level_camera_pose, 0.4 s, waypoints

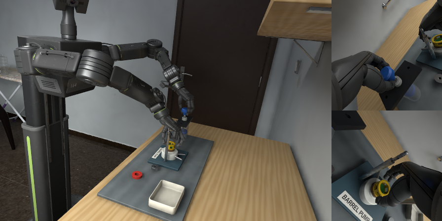R 64 421 843, -3 99 -14, 98 0 -22, 47, tips 13 10 104, 20 69 105, 5 69 105, -9 34 55, -18 33 49. L 129 340 1021, 10 99 -8, -76 13 64, 19, tips 13 -22 104, 20 -56 106, 5 -52 105, -8 -35 47, -18 -35 42. Base. Camera 503, 3 32 95, 100 -10 0
R516605461497599486598500478047t500500500i500500500m500500500r500500500l500500500 L532585505510599492424513564019t500500500i500500500m500500500r500500500l500500500 B500500500

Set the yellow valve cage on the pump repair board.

R516605461497599486598500478045t500501500i500499500l500500499 L532585505510599492424513564004t501489497i499507498m499504498
